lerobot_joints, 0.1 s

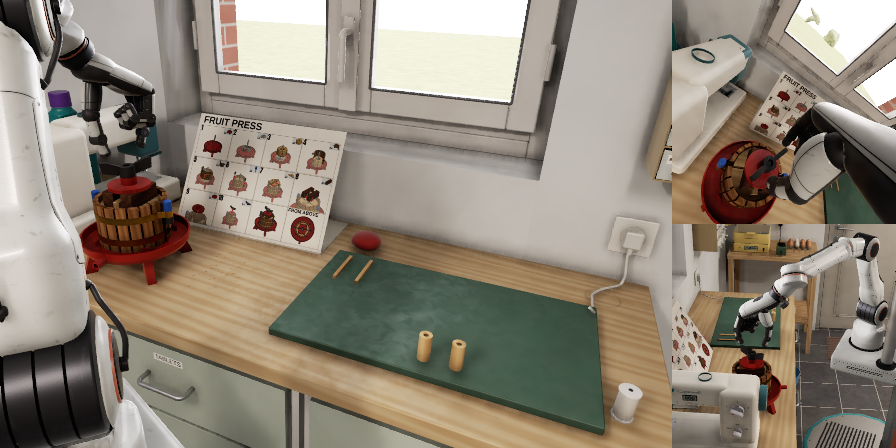R joints -68 18 81 -54 72 45, 395 575 278, 0 0 -100, 97 25 0, 41, tips 21 24 176, 21 110 178, 9 62 105, -14 57 94, -30 55 85. Torso joints 529. Base. Camera -15 -449 582, 65 63 -42, 71 -71 3
{"j1.pos": -68.0, "j2.pos": 18.1, "j3.pos": 80.6, "j4.pos": -53.7, "j5.pos": 72.4, "j6.pos": 44.6, "grip.pos": 30, "thumb_x.pos": 20.9, "thumb_y.pos": 23.8, "thumb_z.pos": 176.4, "index_x.pos": 21.2, "index_y.pos": 109.8, "index_z.pos": 177.8, "middle_x.pos": 8.9, "middle_y.pos": 62.0, "middle_z.pos": 105.4, "ring_x.pos": -13.8, "ring_y.pos": 56.9, "ring_z.pos": 94.0, "little_x.pos": -30.2, "little_y.pos": 55.2, "little_z.pos": 84.6, "t1.pos": 529.1, "forward.pos": 0.0, "left.pos": 0.0, "turn_left.pos": 0.0}

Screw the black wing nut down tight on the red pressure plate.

{"j1.pos": -68.7, "j2.pos": 13.0, "j3.pos": 82.7, "j4.pos": -54.2, "j5.pos": 76.0, "j6.pos": 42.1, "grip.pos": 34, "thumb_x.pos": 20.9, "thumb_y.pos": 18.0, "thumb_z.pos": 176.4, "index_x.pos": 21.2, "index_y.pos": 114.6, "index_z.pos": 177.8, "middle_x.pos": 8.9, "middle_y.pos": 62.1, "middle_z.pos": 104.7, "ring_x.pos": -13.8, "ring_y.pos": 57.1, "ring_z.pos": 94.2, "little_x.pos": -29.9, "little_y.pos": 55.1, "little_z.pos": 84.8, "t1.pos": 529.0, "forward.pos": 0.0, "left.pos": 0.0, "turn_left.pos": 0.0}
